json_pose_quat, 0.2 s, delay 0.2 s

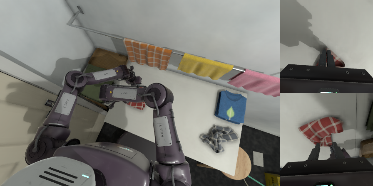R 439 97 137, 32 -14 -94, 39 92 0, 39. L 583 66 24, 10 -25 -96, 12 -96 26, 2. Base. Camera 218 -125 988, 29 16 -94, 24 -97 -9
{"right": {"position": [0.439, 0.097, 0.137], "rotation": [0.173, 0.197, 0.964, -0.035], "gripper": 0.039}, "left": {"position": [0.583, 0.066, 0.024], "rotation": [0.131, 0.988, 0.066, 0.040], "gripper": 0.002}, "base": [0.000, 0.000, 0.000]}

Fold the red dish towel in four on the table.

{"right": {"position": [0.435, 0.080, 0.159], "rotation": [0.151, 0.251, 0.956, 0.002], "gripper": 0.041}, "left": {"position": [0.583, 0.066, 0.037], "gripper": 0.004}}
